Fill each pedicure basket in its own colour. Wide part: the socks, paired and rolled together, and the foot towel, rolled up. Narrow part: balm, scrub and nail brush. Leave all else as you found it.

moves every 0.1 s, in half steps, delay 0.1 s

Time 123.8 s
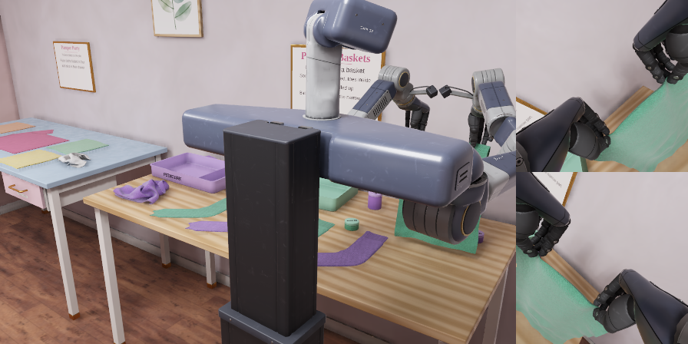C519 R655592582504599512545487588000t515533624i521548625m504547626r488547622l472549609e633572479 L623593607511599508427513433000t514466624i519452625m503453624r488453622l473451609e547594553

hold
hold
hold
hold
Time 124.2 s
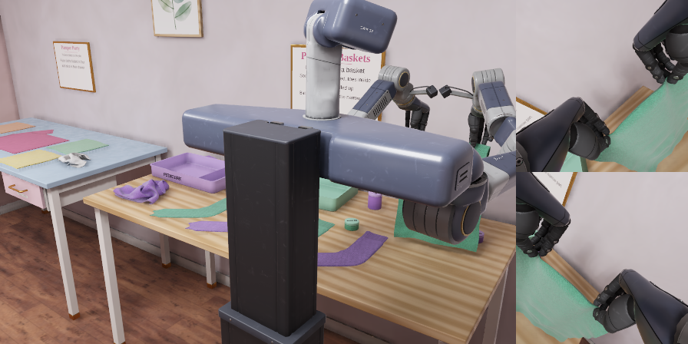C519 R655592582504599512545487588000t515533624i521548625m504547626r488547622l472549609e633572479 L623593607511599508427513433000t514466624i519452625m503453624r488453622l473451609e547594553

hold
hold
hold
hold
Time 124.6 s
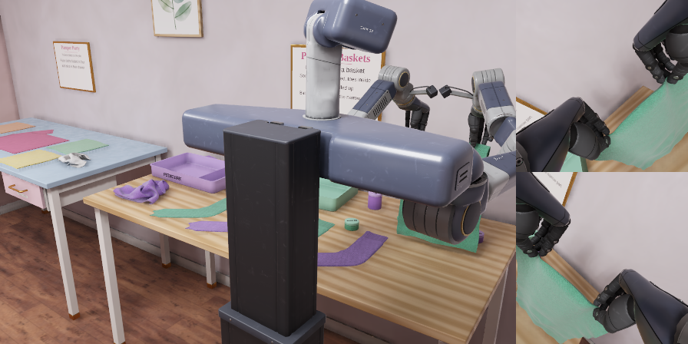C519 R655592582504599512545487588000t515533624i521548625m504547626r488547622l472549609e633572479 L623593607511599508427513433000t514466624i519452625m503453624r488453622l473451609e547594553

hold
hold
hold
hold
